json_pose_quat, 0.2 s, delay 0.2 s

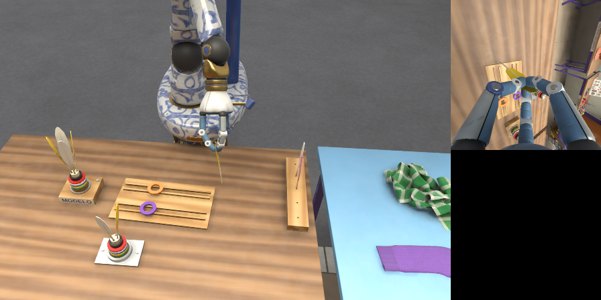R 452 138 226, 56 6 -83, 71 -55 44, 0, tips 0 -7 146, 6 3 146, -7 5 147. Base. Camera 1155 207 885, -72 -5 -69, -7 100 1
{"arm": {"position": [0.452, 0.138, 0.226], "rotation": [0.115, 0.839, 0.459, 0.270], "gripper": 0.000, "thumb": [0.000, -0.007, 0.146], "index": [0.006, 0.003, 0.146], "middle": [-0.007, 0.005, 0.147]}, "base": [0.000, 0.000, 0.000]}

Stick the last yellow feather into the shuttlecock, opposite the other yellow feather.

{"arm": {"position": [0.505, 0.050, 0.236], "rotation": [0.100, 0.840, 0.459, 0.273], "thumb": [0.000, 0.002, 0.141], "index": [-0.007, -0.004, 0.138], "middle": [0.006, -0.003, 0.138]}}
